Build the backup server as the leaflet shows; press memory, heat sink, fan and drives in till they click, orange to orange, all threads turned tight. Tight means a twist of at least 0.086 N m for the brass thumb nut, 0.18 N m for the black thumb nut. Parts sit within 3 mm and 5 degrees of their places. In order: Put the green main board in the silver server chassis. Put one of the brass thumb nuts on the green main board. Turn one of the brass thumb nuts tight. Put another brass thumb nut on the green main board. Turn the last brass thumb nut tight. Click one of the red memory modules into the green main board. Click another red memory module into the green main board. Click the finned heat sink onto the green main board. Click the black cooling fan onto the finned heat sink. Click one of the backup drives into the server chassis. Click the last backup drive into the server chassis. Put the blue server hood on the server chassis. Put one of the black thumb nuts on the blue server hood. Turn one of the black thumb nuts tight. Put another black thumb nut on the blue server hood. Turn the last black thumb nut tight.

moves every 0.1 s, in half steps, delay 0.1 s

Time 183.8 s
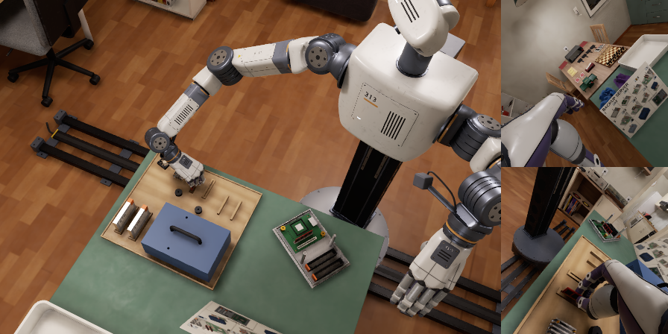C559 R463862454504600498591496458000t514540624i523553626m506554625r490540563l479539557e490782511 L585724322500600500562500578096t515512623i521394624m504394625r487393622l472396602e669722335

R502480499m499488494r500500497l500500498
Rr500500497l500500498
hold
Rr500501497l500501498
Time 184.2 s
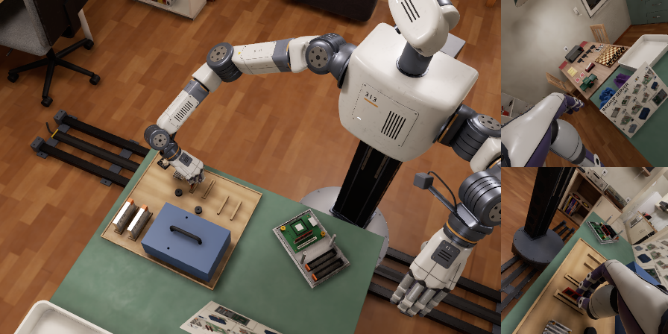C559 R463860454504600498591495458000t514540624i523553626m505554625r490540559l479540554e490780512 L585724322500600500562500578096t515512623i521394624m504394625r487393622l472396602e669722335

hold
R507492496
R518476488500504500500r500501498l500501498
R539464475500508500500
R565462460500512500500e499470536
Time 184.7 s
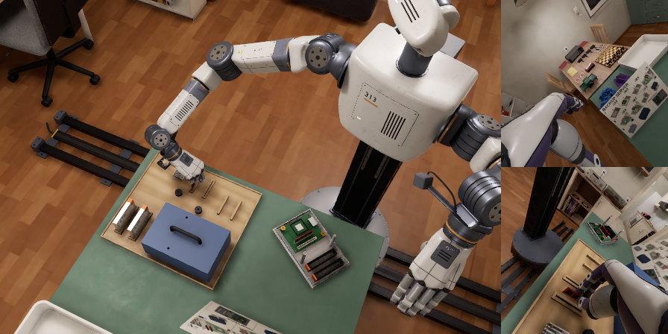C559 R466857452504600498590495456000t514540624i523553626m505554625r490541557l478541552e490778516 L585724322500600500562500578096t515512623i521394624m504394625r487393622l472396602e669722335

R583466448500514500500r500502499
R595470444500518500500
R597476440499518498500
R599482439499518498500
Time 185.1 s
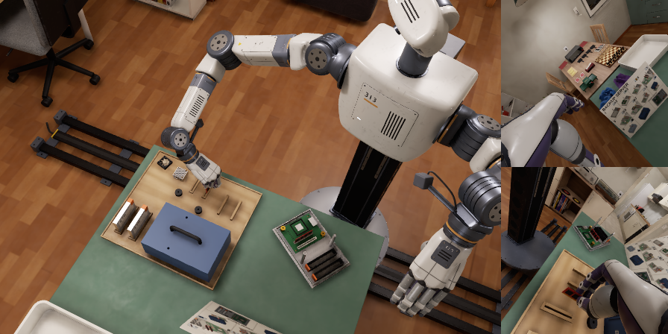C559 R483850442503600498585496447000t514540624i523553626m505554625r490543556l478541551e490774521 L585724322500600500562500578096t515512623i521394624m504394625r487393622l472396602e669722335

R600486438499518498500
R602490437499518498500
R602492437497518499500
R602494437497520499500
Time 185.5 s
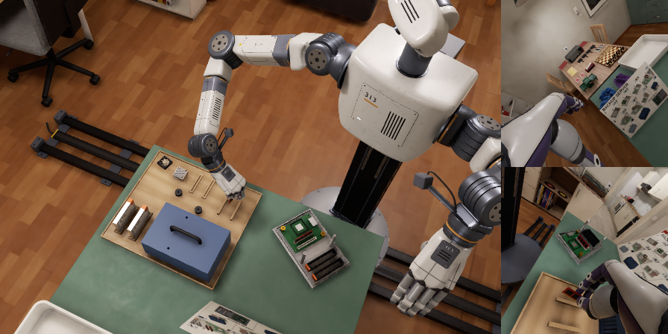C559 R504847429504600498577496437000t514540624i523553626m505554625r490543556l478541551e491778520 L585724322500600500562500578096t515512623i521394624m504394625r487393622l472396602e669722335

R600496438500520500500
R599498439500518500500
R600502438499518498500
R600508438499518498500
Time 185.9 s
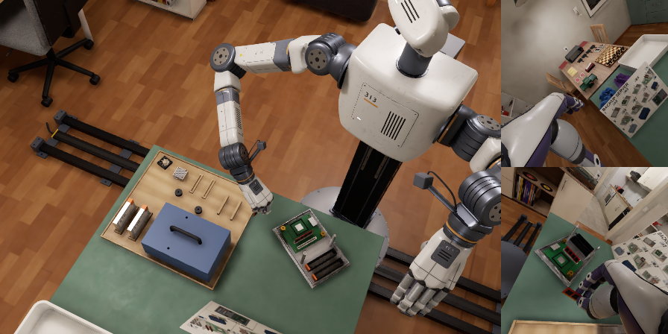C559 R525847417503600497568496427000t514540624i523553626m505554625r490543556l478541551e494788512 L585724322500600500562500578096t515512623i521394624m504394625r487393622l472396602e669722335

R599512439498518501500
R600518438498518501500
R593528442500518500500t503524489
R585538447500516500500
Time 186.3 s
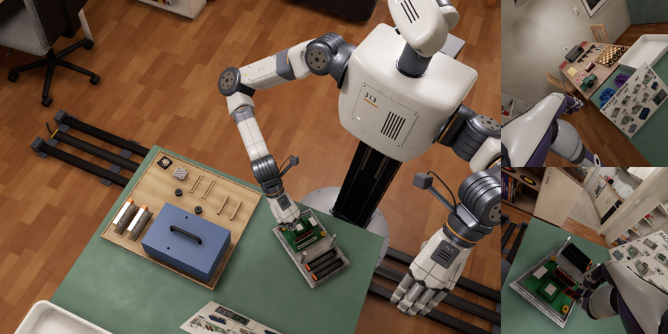C559 R546850404503600496558495419000t514540624i523553626m505554625r490543556l478541551e503803500 L585724322500600500562500578096t515512623i521394624m504394625r487393622l472396602e669722335

R565544460498514501500
R540546477
R518534491
R505516497499502498500
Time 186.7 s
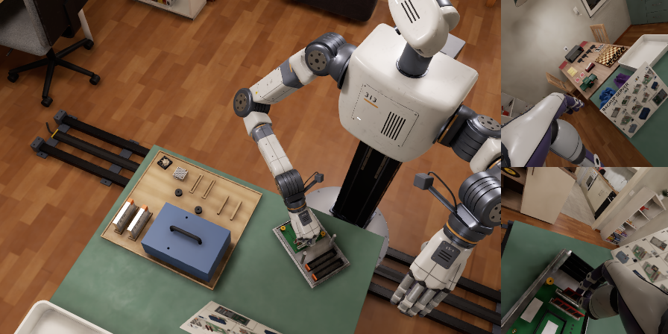C559 R557859397502600496552495415000t514540624i523553626m504554625r490543556l478541551e512812495 L585724322500600500562500578096t515512623i521394624m504394625r487393622l472396602e669722335

hold
R500500500500500500500
R500500500
hold
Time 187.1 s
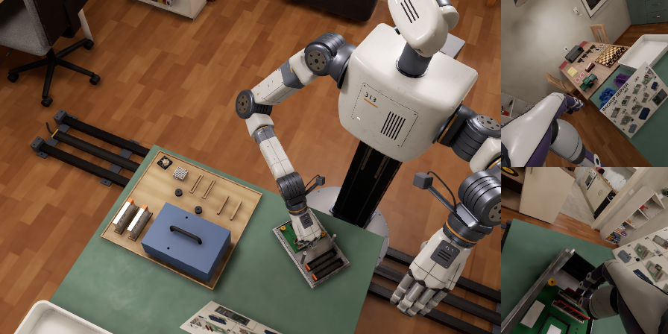C559 R558860397503600496551495414000t514540624i523553626m504554625r490543556l478541551e513812495 L585724322500600500562500578096t515512623i521394624m504394625r487393622l472396602e669722335

R500504500503502498500
R501508502504502495500
R501510502504502495500
R498512501
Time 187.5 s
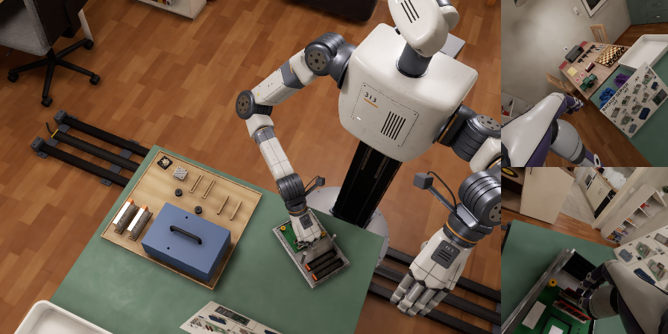C559 R558861397505600498550496414000t514540624i523553626m504554625r490543556l478541551e513812495 L585724322500600500562500578096t515512623i521394624m504394625r487393622l472396602e669722335

R498514501
R498514501t502524489m501488493
R498516504
R496520505501500502500
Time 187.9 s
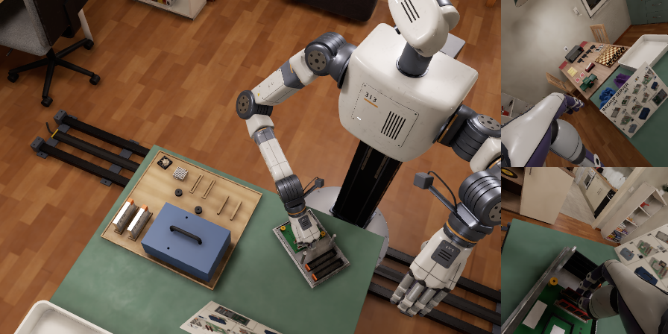C559 R558863397506600497550495414000t514540624i523553626m507553624r490543556l478541551e513812495 L585724322500600500562500578096t515512623i521394624m504394625r487393622l472396602e669722335

R496520505
R497520507m497490494
hold
hold
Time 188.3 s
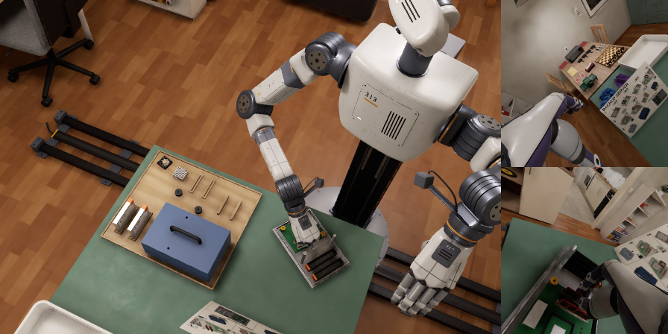C559 R558863397505600497550495413000t514540624i523553626m507554624r490543556l478541551e513812495 L586724322500600500562500578096t515512623i521394624m504394625r487393622l472396602e669722335

hold
R497512502
R498504501
R498500501
R500494500
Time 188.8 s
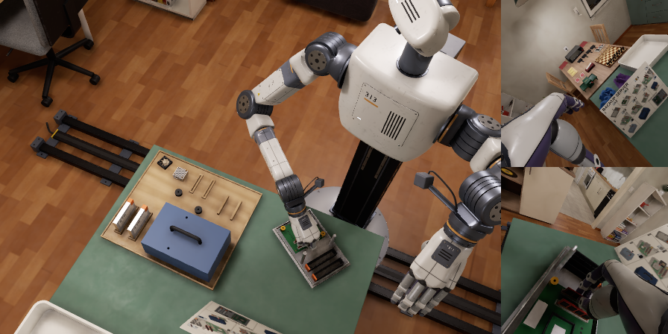C559 R558863397505600498550496413000t514540624i523553626m506554624r490543556l478541551e513812495 L585724322500600500562500578096t515512623i521394624m504394625r487393622l472396602e669723335

R500494500
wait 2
R502498499t501512496i499492497m500494497
R501500497t500499500i500499500m500499500
Rt500498500i500502500m500502500
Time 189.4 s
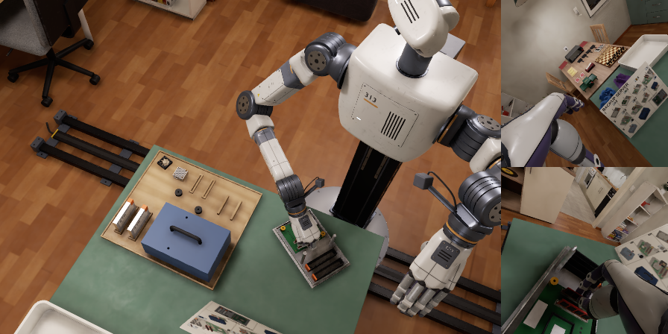C559 R558863397505600498550496413000t514539624i523554626m506554624r490543556l478541551e513812495 L585724322500600500562500578096t515512623i521394624m504394625r487393622l472396602e669722335

hold
hold
Rm500499500
Rt500502499m500499500
R500490500
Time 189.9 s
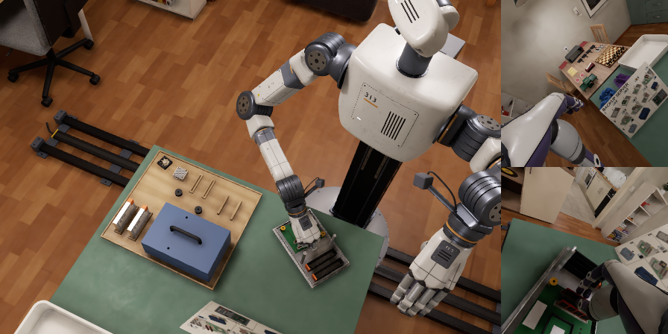C559 R558862397505600498550496413004t514536624i523555626m506555624r490543556l478541551e513812494 L585724322500600500562500578096t515512623i521394624m504394625r487393622l472396602e669722335

R498470501
R482458512500504500500t500502500
R451464531500512500500t500500501i500502500r500499502l500499501
R424476549501518502500t501487501i500514500m500513501r500499504l501497503
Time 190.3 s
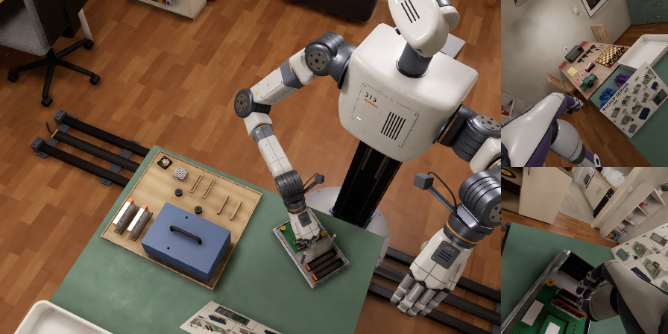C559 R555856398505600498548496412002t514538623i523555626m506555624r490543556l478541551e512811495 L585724322500600500562500578096t515512623i521394624m504394625r487393622l472396602e669722335

R406484561501524502500t501478501i500523500m500519501r500497505l501498505
R396490565501526502500i501519500m500519501r500499506l500499503
R396494565500526500500t500487500m500513500l500500502
R398494563501526502500r500500504l500500502
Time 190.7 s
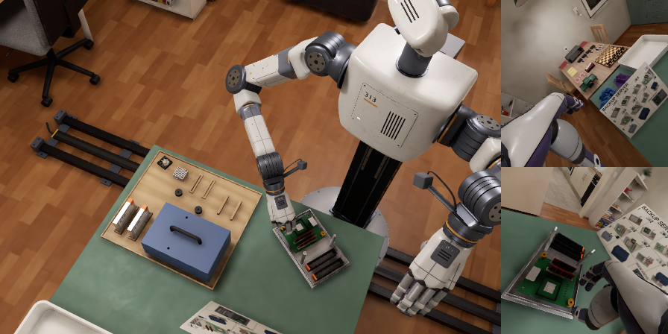C559 R533853412503600497531496405043t515518625i524577626m506575625r490541563l478539555e503797515 L585724322500600500562500578096t515512623i521394624m504394625r487393622l472396602e669723335

R395496566501528502500
R396498565501526502500
R395500566503526501500r500500501l501500502
R396500565503526501500
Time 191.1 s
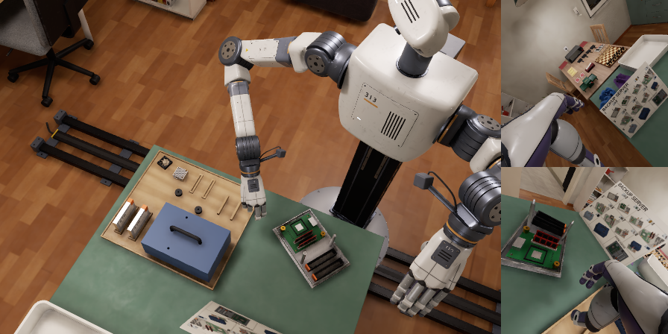C559 R511852425502600498512497401047t515516624i524577626m506578625r490540565l479539558e498781528 L585724322500600500562500578096t515512623i521394624m504394625r487393622l472396602e669723335

R394502564501528502500
R394502564501528502500l500500501
R395504566501526502500
R395504566501526502500
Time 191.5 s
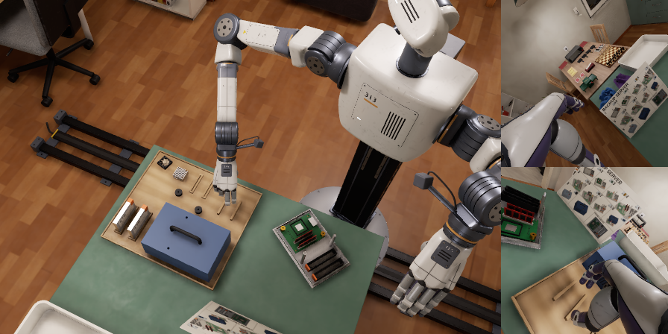C559 R489853438501600498493498400047t515515624i524577626m506578625r490540566l479539559e495764534 L585724322500600500562500578096t515512623i521394624m504394625r487393622l472396602e669723335

R396506565501526502500
R395508566503528501500
R395510566503528501500
R395510563501526502500
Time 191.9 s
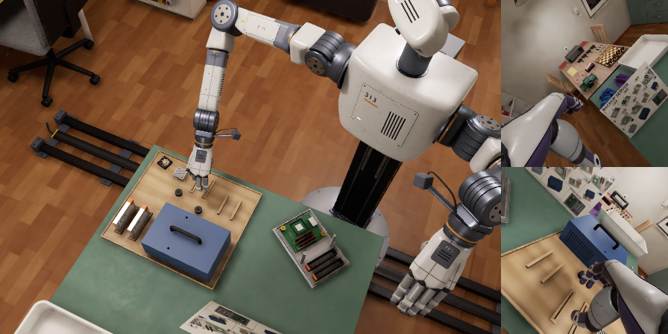C559 R468854451501600499473499404047t515515624i524577626m506578625r490540566l479539559e493754535 L585724322500600500562500578096t515512623i521394624m504394625r487393622l472396602e669723335

R400512560501524502500
R417518552501520502500
R441522538503516501500
R466518522
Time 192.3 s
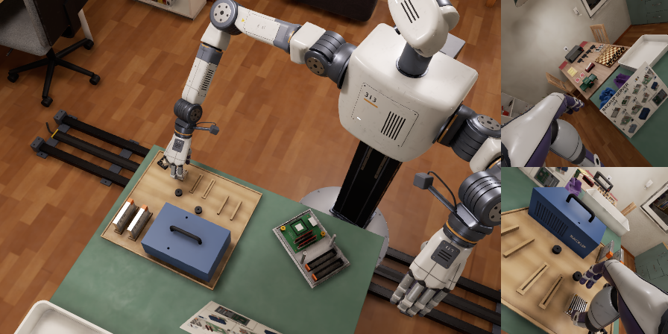C559 R452857461500600500461500408047t515515624i524577626m506578625r490540566l479539559e493755535 L585724322500600500562500578096t515512623i521394624m504394625r487393622l472396602e669722335

R485508510500504500500
hold
hold
hold
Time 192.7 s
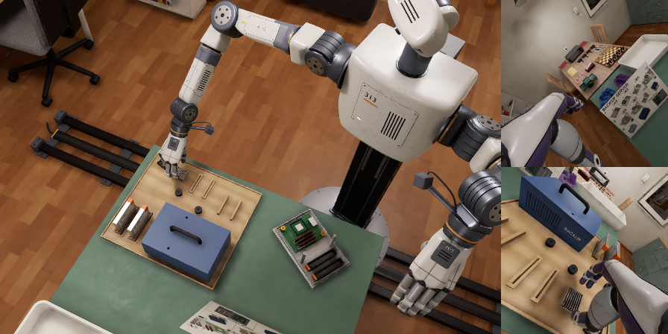C559 R449859463500600500458500409047t515515624i524577626m506578625r490540566l479539559e493757535 L585724322500600500562500578096t515512623i521394624m504394625r487393622l472396602e669722335

R501512497
R501526497
R502532496
R501530497
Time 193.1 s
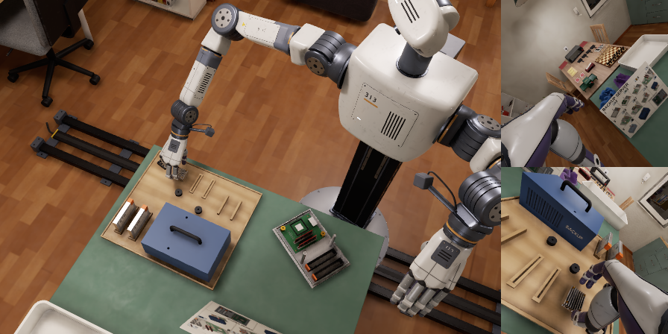C559 R449863462500600500458500409047t515515624i524577626m506578625r490540566l479539559e494762535 L585724322500600500562500578096t515512623i521394624m504394625r487393622l472396602e669722335

R502524499
R500520500t500505500i500494500m500495500
hold
R498504501500498500500t500505500i500494500
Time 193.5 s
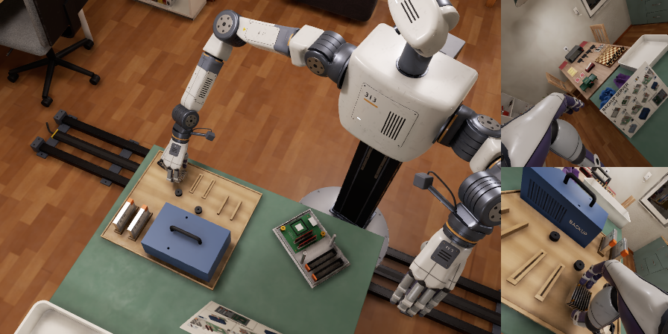C559 R449867462500600500458500409040t515518625i524573626m506574625r490540566l479539559e495766534 L585724322500600500562500578096t515512623i521394624m504394625r487393622l472396602e669722335

Rt500505500i500493500m500495500
Rt500499500i500498500m500495500
hold
R500500500500502500500t501514497i499492498m500496498l500500499
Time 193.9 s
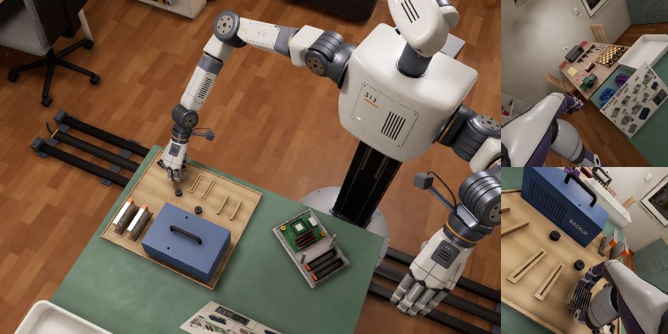C559 R449867462500600500459500409038t514518625i524571626m506571626r490540566l479539559e495766534 L585724322500600500562500578096t515512623i521394624m504394625r487393622l472396602e669722335

R500496500t503528493i498487497m500492497r500500497l500500498
R500490500t504538488i498482495m500487495l501500497
R500482500t504535488m500486494
R502478499t504535488i498480494m500484494r500500497l501501497
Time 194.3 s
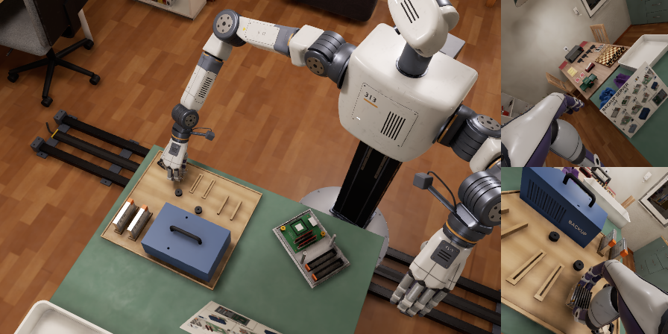C559 R449865462500600500458500409034t515522624i524570626m506571625r491540563l479539557e495764535 L585724322500600500562500578096t515512623i521394624m504394625r487393622l472396602e669722335

R502482499i497480494m499484494
Rr499500497l500500498
Rr499500497l500500498
hold
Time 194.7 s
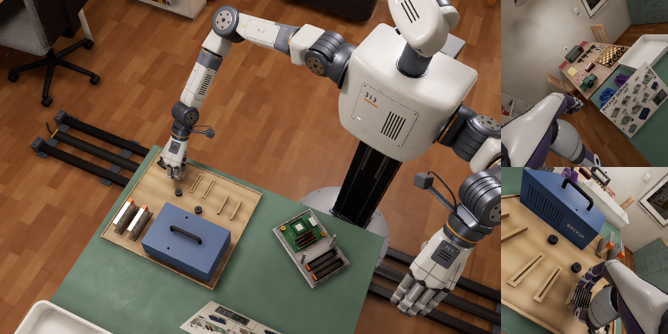C559 R449863462500600500458500409034t515522624i524570626m506571625r490540559l479540554e494762535 L585724322500600500562500578096t515512623i521394624m504394625r487393622l472396602e669722335

Rr500501497l500501498
R508494495500494500500
R523484488500482500500
R547476477500466500500r500501499l500501499
R573476465500450500500
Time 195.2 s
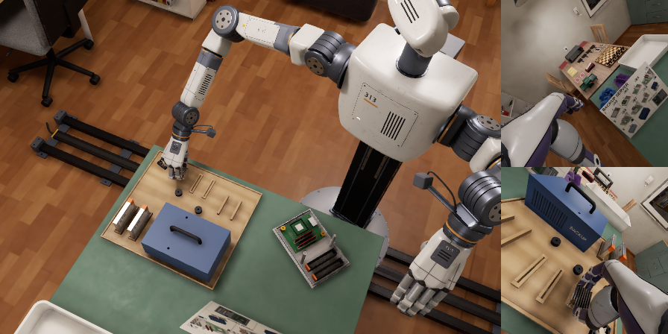C559 R452861461500600500466500406034t515522624i524570626m506571625r490541557l479540552e494760536 L585724322500600500562500578096t515512623i521394624m504394625r487393622l472396602e669722335

R591480453500436500500
R601482447500428500500r500501499
R605486444500424500500
R606488446500424500500
